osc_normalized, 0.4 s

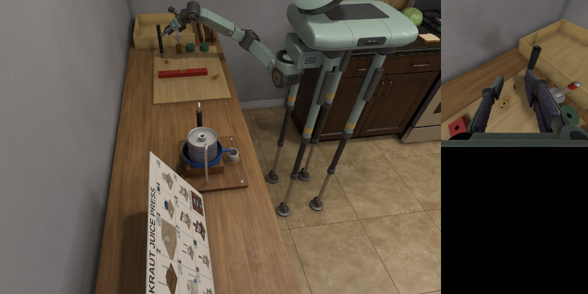R 805 -443 186, 62 -47 -62, -60 -80 0, 42. Base. Camera 743 1206 907, -11 -69 -71, -99 15 1

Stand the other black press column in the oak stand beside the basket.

[0.073, -0.392, -0.038, 0.004, -0.009, -0.175, 0.30, 0.000, 0.000, 0.000]
